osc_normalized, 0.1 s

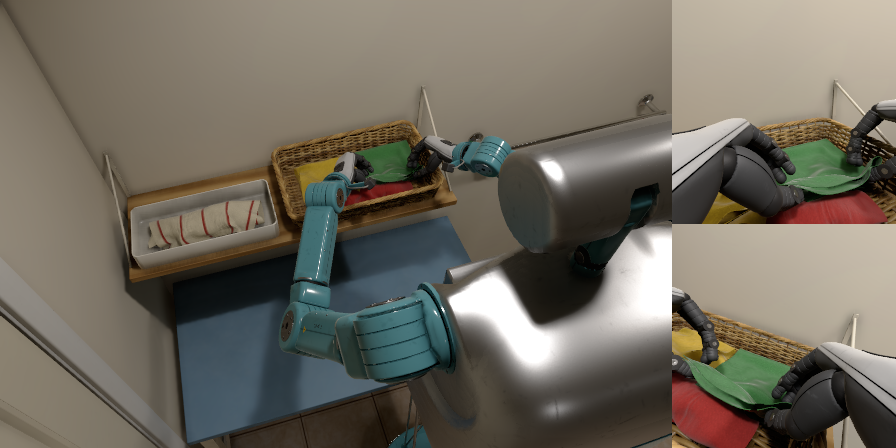R 565 -30 466, 19 49 -85, 98 -1 21, 14, tips 15 32 125, 21 61 126, 4 62 126. L 566 88 478, 15 -67 -72, -98 1 -21, 15, tips 15 -32 125, 21 -62 125, 4 -62 125. Base. Camera -238 375 1386, 60 -14 -79, -28 -96 -3

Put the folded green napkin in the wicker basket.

[0.000, 0.000, 0.000, 0.000, 0.000, 0.000, 0.66, 0.000, 0.000, 0.000, 0.000, 0.008, 0.000, 0.000, 0.006, 0.000, 0.000, 0.000, 0.003, 0.000, 0.000, 0.000, 0.66, 0.000, 0.000, 0.000, 0.000, 0.000, 0.000, 0.000, 0.000, 0.000, 0.000, 0.000, 0.000]
